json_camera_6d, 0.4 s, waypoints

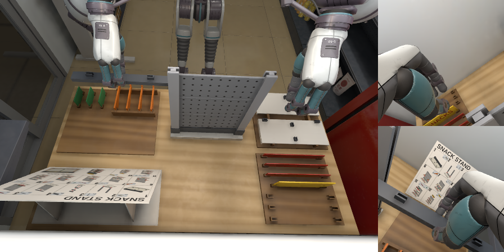R -211 -155 625, -5 47 88, -1 88 -47, 23, tips 21 37 153, 30 80 154, 6 81 154. L 263 -64 517, -4 57 82, 11 -81 57, 15, tips 21 -40 153, 30 -75 154, 5 -75 154. Base. Camera 1639, 4 -46 -89
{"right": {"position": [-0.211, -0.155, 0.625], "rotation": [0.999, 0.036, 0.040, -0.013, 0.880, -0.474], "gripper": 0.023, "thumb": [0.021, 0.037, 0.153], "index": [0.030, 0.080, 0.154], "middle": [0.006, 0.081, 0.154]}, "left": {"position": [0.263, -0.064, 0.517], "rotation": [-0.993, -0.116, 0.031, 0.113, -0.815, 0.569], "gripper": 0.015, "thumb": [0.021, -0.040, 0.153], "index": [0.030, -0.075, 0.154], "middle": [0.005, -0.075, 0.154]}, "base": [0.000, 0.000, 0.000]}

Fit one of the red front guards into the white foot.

{"right": {"position": [-0.102, -0.204, 0.529], "rotation": [0.998, 0.037, 0.045, -0.012, 0.881, -0.472], "gripper": 0.008, "thumb": [0.024, 0.060, 0.145], "index": [0.029, 0.065, 0.150], "middle": [0.006, 0.073, 0.151]}, "left": {"position": [0.348, 0.012, 0.611], "rotation": [-0.998, -0.069, -0.002, 0.050, -0.743, 0.667], "gripper": 0.014, "thumb": [0.021, -0.040, 0.153], "index": [0.030, -0.075, 0.154], "middle": [0.005, -0.075, 0.154]}, "base": [0.000, 0.000, 0.000]}
